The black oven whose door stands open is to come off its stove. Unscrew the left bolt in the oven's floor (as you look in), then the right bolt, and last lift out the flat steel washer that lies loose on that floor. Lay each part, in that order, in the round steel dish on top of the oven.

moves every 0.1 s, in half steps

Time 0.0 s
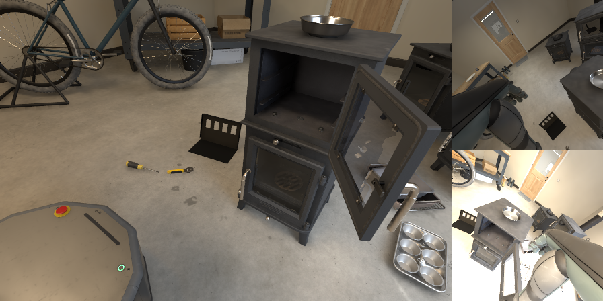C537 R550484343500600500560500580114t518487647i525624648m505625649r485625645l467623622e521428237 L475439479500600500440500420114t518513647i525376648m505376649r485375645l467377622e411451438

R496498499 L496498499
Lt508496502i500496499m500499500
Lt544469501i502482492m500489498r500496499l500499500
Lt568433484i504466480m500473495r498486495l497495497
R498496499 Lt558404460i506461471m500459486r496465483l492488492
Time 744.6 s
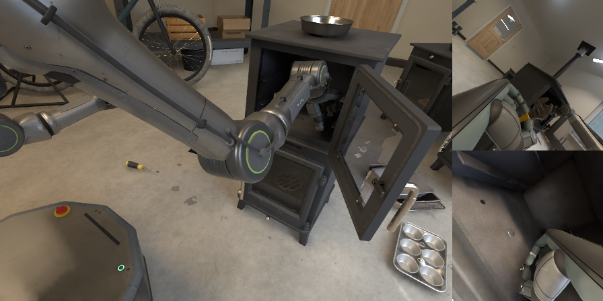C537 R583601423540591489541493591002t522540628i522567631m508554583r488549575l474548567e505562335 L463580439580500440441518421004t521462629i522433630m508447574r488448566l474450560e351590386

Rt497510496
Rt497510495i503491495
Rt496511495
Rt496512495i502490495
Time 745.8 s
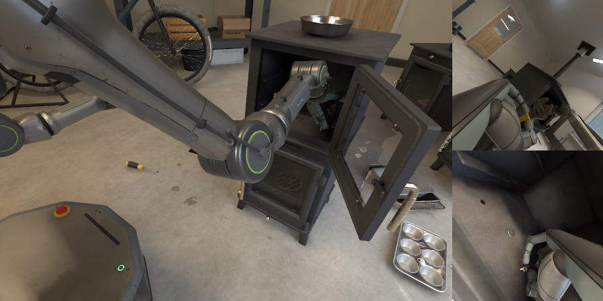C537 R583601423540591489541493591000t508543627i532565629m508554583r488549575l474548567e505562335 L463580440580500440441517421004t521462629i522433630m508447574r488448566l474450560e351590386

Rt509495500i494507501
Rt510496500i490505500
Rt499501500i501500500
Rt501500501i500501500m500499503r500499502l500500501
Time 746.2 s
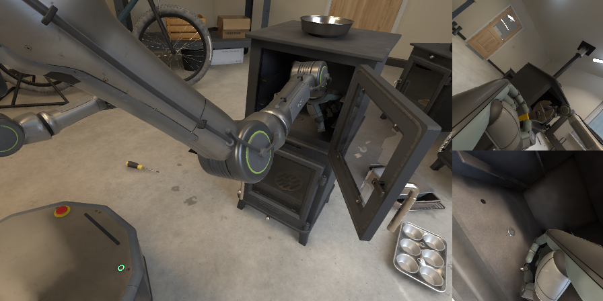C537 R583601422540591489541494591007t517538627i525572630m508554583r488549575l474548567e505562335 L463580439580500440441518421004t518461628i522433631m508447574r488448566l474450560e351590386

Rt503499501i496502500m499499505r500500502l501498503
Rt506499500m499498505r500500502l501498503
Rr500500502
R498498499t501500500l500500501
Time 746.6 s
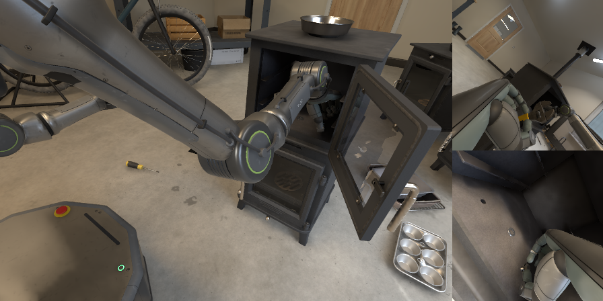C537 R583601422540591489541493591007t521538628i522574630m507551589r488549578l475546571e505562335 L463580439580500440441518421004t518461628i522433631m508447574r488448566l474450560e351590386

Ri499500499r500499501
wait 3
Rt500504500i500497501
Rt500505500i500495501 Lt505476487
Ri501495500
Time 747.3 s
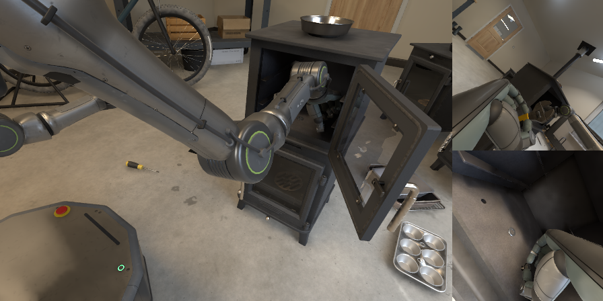C537 R583601422540591489541494591003t520540629i521571631m507551588r488548578l474546571e505562335 L463580439580500440441518421004t518461628i522433631m508447574r488448566l474450560e351590386

Rt500499499i501494499
Rt500500499i500498499
Rt500503498i500496498m500501499r500500499l500500499
Rt501507497i501495497m500500496r500500496l501500497
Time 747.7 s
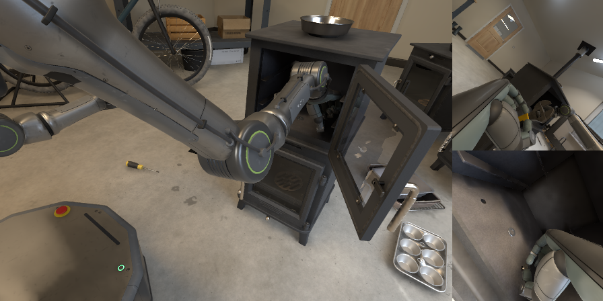C537 R583601422540591489541494591004t520539628i521569630m507552588r488548578l474546570e505562335 L463580440580500440441517421004t518461628i522433631m508447574r488448566l474450560e351590386

Rt501508496i501493496
Rm500500496r500500496l501501497
Rt501508497m500500496r500500497l501501497
Rm500500496r500500497l501501497
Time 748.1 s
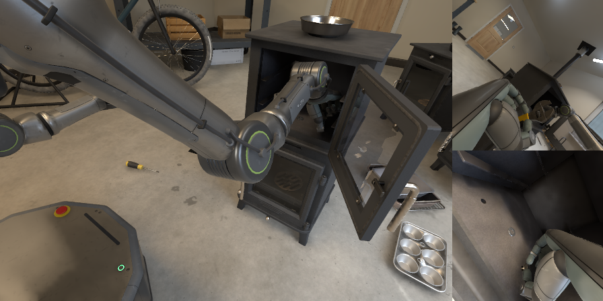C537 R583601422540591489541493591004t520539628i521569630m507552582r488548573l475547566e505562335 L463580440580500440441518421004t518461628i522433631m508447574r488448566l474450560e351590386

Rm500500496r500501497l500501497
Rm500500496r500501497l500500497
hold
Rm500501497r500501497l500501497
hold
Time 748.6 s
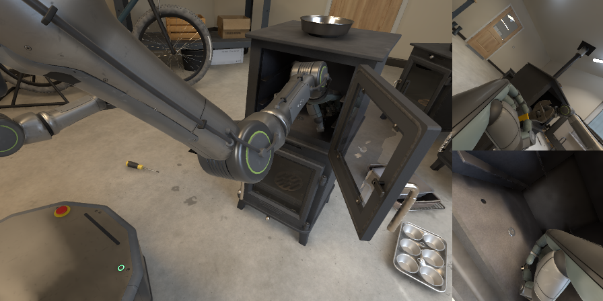C537 R583601422540591489541494591004t520539628i521569630m507552576r489549568l475548562e505562335 L463580440580500440441518421004t518461628i522433631m508447574r488448566l474450560e351590386

hold
Rm500501498r499501498l500501499 Lt506476487
hold
hold
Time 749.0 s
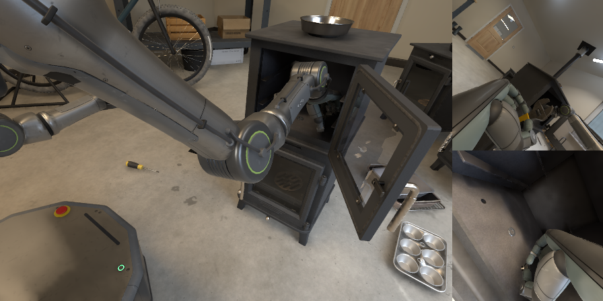C537 R583601422540591489541494591004t520539628i521569630m507553574r488550566l474550560e505562335 L463580440580500440441518421004t520462629i522433631m508447574r488448566l474450560e351590386

hold
hold
hold
Rt501503498i501497498m500500501r500500501l500500501
Rt500497500i500504500m500500503r500499502l500499502
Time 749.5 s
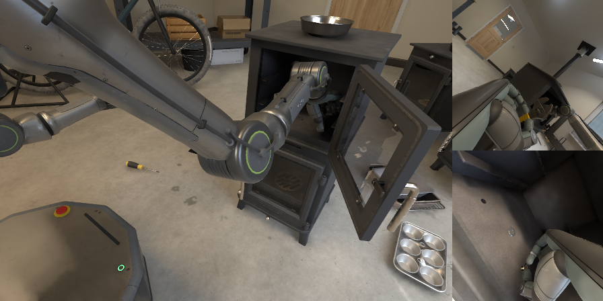C537 R583601422540591489541494591005t520539628i522570630m507553575r488550567l474550561e505562335 L463580439580500440441518421004t521462629i522433630m508447574r488448566l474450560e351590386

Ri500505500r500499503l501499503
Rm500499503r500499503
Rt501498500i499502500m500499503l501500502
Rr500500502
Rt502500500i500499500m500500502l500500501
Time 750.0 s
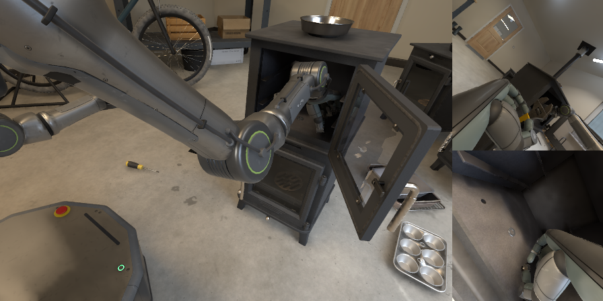C537 R583601422540591489541493591010t521536628i521574630m507552579r488549571l474549564e505562335 L463580440580500440441518421004t521462629i522433630m508447574r488448566l474450560e351590386

Rt501503499i501496499r500500502l500500501
Rt500508498i501491498m500500501
Rt500511497i502489497m500500501l501500501
Rt498509498i501491497
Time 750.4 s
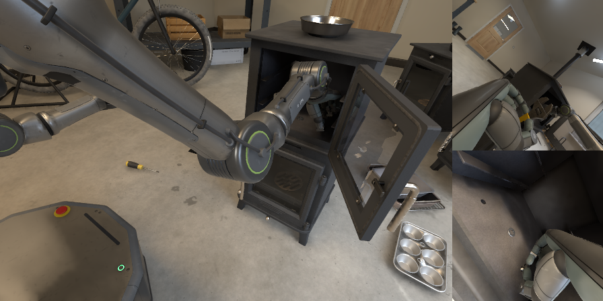C537 R583601422540591489541493591002t522541627i522568630m507552581r488549573l474549565e505562335 L463580439580500440441518421004t521462629i522433630m508447574r488448566l474450560e351590386

hold
Rt497507498i502493497m500500501r500500501
Rt497508497
Rt496508497i504492496l500500501
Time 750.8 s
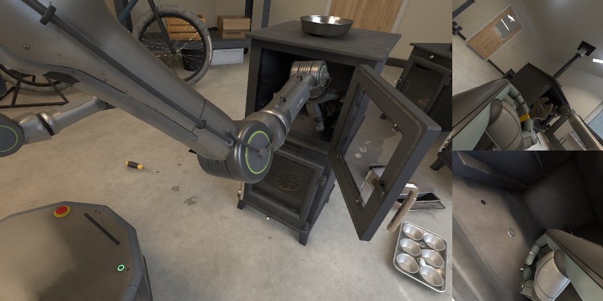C537 R583601422540591489541493591001t520541628i523568630m507552581r488549573l474549566e505562335 L463580439580500440441518421004t521462629i522433630m508447574r488448566l474450560e351590386

Rt495509497i503491496
Rt496510497i503492497
Rt496510497i501492497
hold
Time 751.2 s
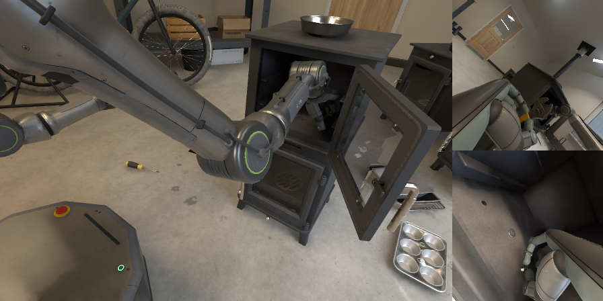C537 R582601423540591489541493591000t514542629i529563629m507552582r488549574l474549566e504562335 L463580440580500440441518421004t521462629i522433630m508447574r488448566l474450560e351590386

Rt495501500i503502502
Rt494498500i504506502m500500501
Rt495496500i505507502
Rt500495500i501507501
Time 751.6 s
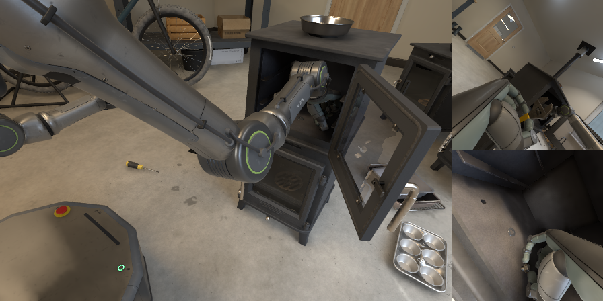C537 R583601422540591489541494591002t508541628i533568630m507552582r488549574l474549566e505562335 L463580440580500440441517421004t521462629i522433630m508447574r488448566l474450560e351590386

Rt507495500i495506500
Rt512496500i490505500
Rt511497500i490503500
Rt507501500i494499500
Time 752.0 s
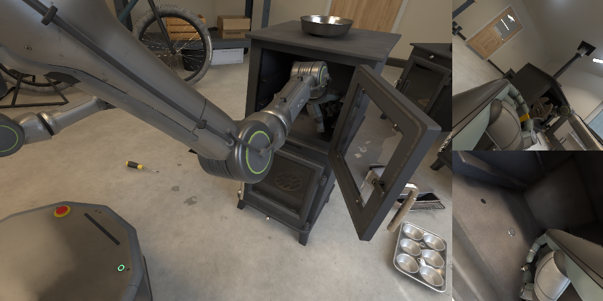C537 R583601422540591489541493591009t520536628i522574630m507552582r488549574l474549566e505562335 L463580440580500440441518421004t521462629i522433630m508447574r488448566l474450560e351590386

Rt503506498i499493498
Rt501510497i501489497
Rt499509497i502490497
Rt498509497
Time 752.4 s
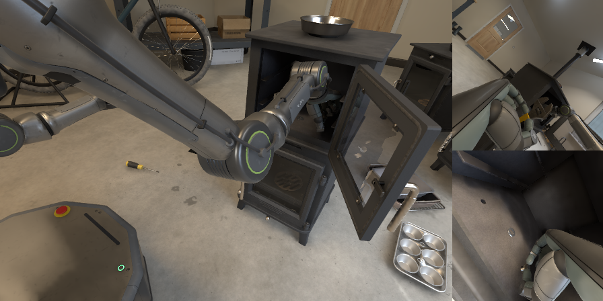C537 R583601422540591489541493591004t520539629i522568630m507552582r488549574l474549566e505562335 L463580439580500440441518421004t521462629i522433630m508447574r488448566l474450560e351590386

hold
Rt499510496i502493497
Rt498510496i502492497
Rt497511496i502492497
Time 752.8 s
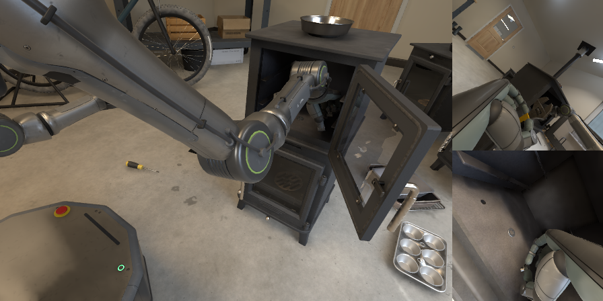C537 R583601423540591489541493591002t517540629i525567630m507552582r488549574l474549566e505562335 L463580439580500440441518421004t521462629i522433630m508447574r488448566l474450560e351590386

Ri502492497
Rt499512495i502492497
Rt500512495i501492497
Rt496503499i503500501
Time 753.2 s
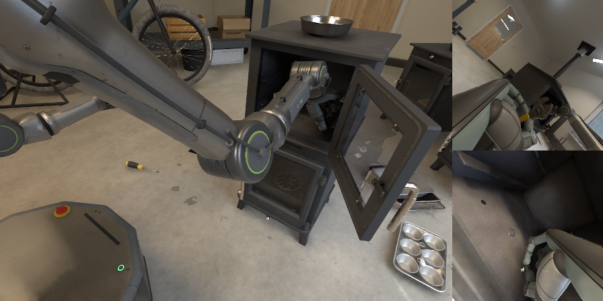C537 R583601422540591489541493591000t512541629i529564629m507552582r488549574l474549566e505562335 L463580439580500440441518421004t521462629i522433630m508447574r488448566l474450560e351590386

Rt496500499i504503502
Rt495499499i505505502
Rt498496500i502506502
Rt504496500i497507501
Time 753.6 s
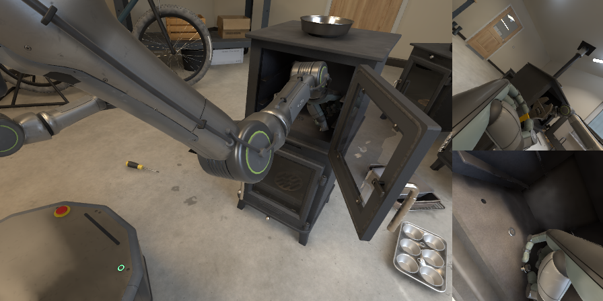C537 R583602422540591489541494591003t508540629i533569631m507552582r488549574l474549566e505562335 L463580440580500440441517421004t521462629i522433630m508447574r488448566l474450560e351590386

Rt510496500i491506500
R497494501500498500500t512497500i489504500
Rt509499500i493501500
Rt504503499i497495499
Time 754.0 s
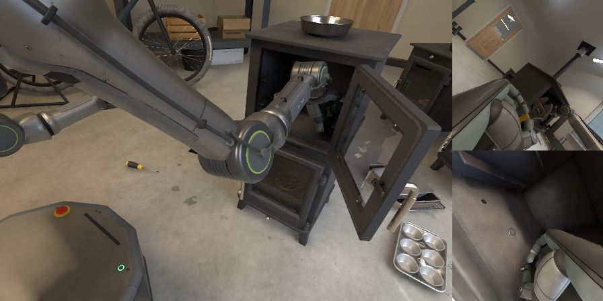C537 R583601422539591489540494591009t521536629i522574630m507552582r488549574l474549566e505562335 L463580440580500440441518421004t521462629i522433630m508447574r488448566l474450560e351590386

Rt502509497i501490497
Rt501511497i502489497
Rt498509497i501492497
Ri501492497
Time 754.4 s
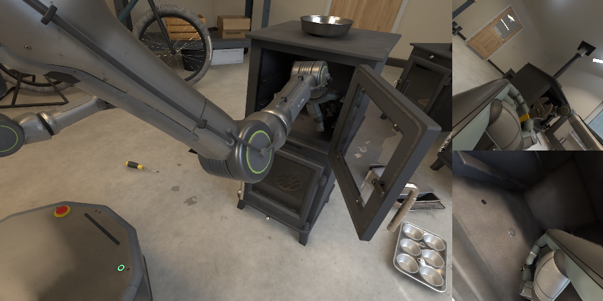C537 R583601423539591489540494591003t520539629i522568630m507552582r488549574l474549566e505562335 L463580439580500440441518421004t521462629i522433630m508447574r488448566l474450560e351590386

Rt498509496i502492496
Rt498510495i503493497
Rt498511495
Rt498511496i503492498
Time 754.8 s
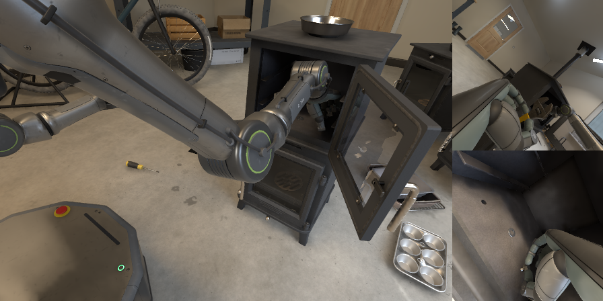C537 R583601423540591489540494591002t516540629i525567629m507552582r488549574l474549566e505562335 L463580440580500440441518421004t521462629i522433630m508447574r488448566l474450560e351590386

Rt498512496
hold
Ri499493497
Rt496499500i503502501
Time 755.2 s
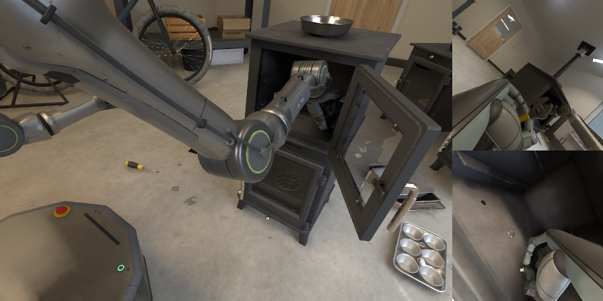C537 R583601423540591489540493591000t512543629i529564630m507552582r488549574l474549566e505562335 L463580440580500440441518421004t521462629i522433630m508447574r488448566l474450560e351590386

Rt495497500i505504501
Rt496496500i504506501
Rt501495500i500507501
Rt507495500i493506500
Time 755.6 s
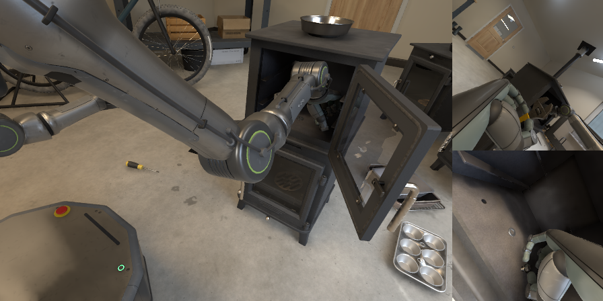C537 R583601422539591489540494591005t509539629i532571630m507552582r488549574l474549566e505562335 L463580440580500440441518421004t521462629i522433630m508447574r488448566l474450560e351590386

R498496499t512496500i489505500
Rt511498500i491502500
Rt507502499i496497499
Rt503507498i500492498
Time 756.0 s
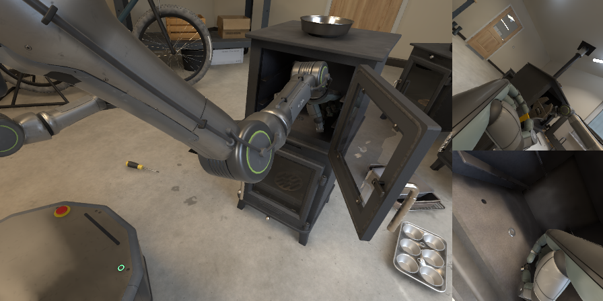C537 R583601422539591489540494591007t522537628i522572630m507552582r488549574l474549566e505562335 L463580440580500440441518421004t521462629i522433630m508447574r488448566l474450560e351590386

Rt500511497i501489497
Rt498509497i501491497
Lt502476487
Rt498509496i502492496
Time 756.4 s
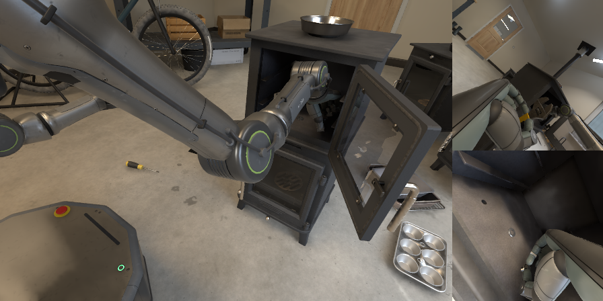C537 R583601423540591489540494591003t520539629i522568630m507552582r488549574l474549566e505562335 L463580439580500440441518421004t521462629i522433630m508447574r488448566l474450560e351590386

Rt498510496i503492497
Rt497510496i503492497
Rt498511495i503492497
Rt498512495
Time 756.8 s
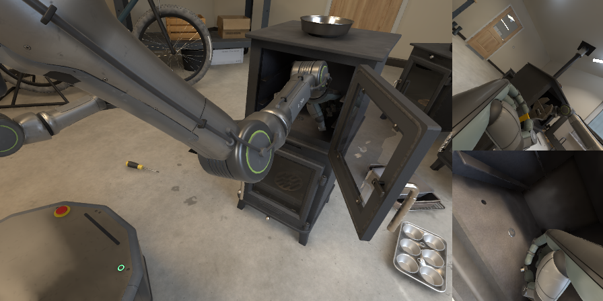C537 R583601423540591489540494591001t515540629i526566629m507552582r488549574l474549566e505562335 L463580440580500440441518421004t521462629i522433630m508447574r488448566l474450560e351590386

Ri501492498
Rt500512496i500492498
Rt497501500i504501502
Rt496498500i505504501
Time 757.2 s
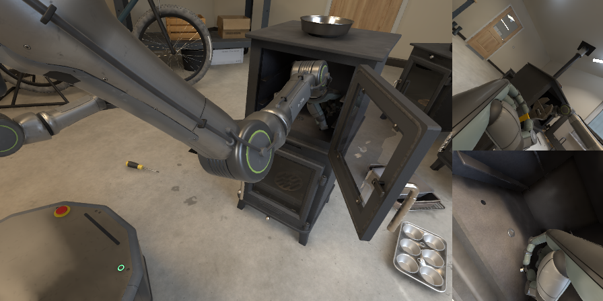C537 R583601423540591489540493591000t511544629i530564629m507552582r488549574l474549566e505562335 L463580439580500440441518421004t521462629i522433630m508447574r488448566l474450560e351590386

Rt496496500i505505501
Rt499495500i502507501
Rt505495500i495506501
Rt511496500i490505500
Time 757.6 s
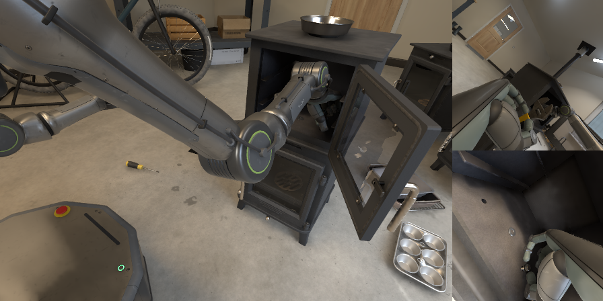C537 R583601422539591489540494591006t511538628i530572631m507552582r488549574l474549566e505562335 L463580440580500440441518421004t521462629i522433630m508447574r488448566l474450560e351590386

Rt512497500i489503500
Rt508500499i493500499
Rt504505499i498494499
Rt501510497i501490497
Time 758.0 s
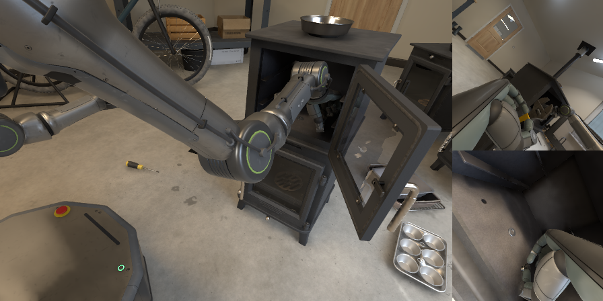C537 R583601422539591489540494591005t522539628i521570630m507552582r488549574l474549566e505562335 L463580440580500440441518421004t521462629i522433630m508447574r488448566l474450560e351590386

Rt501510497i502489497
Rt498509497
hold
Rt497509496i502491496
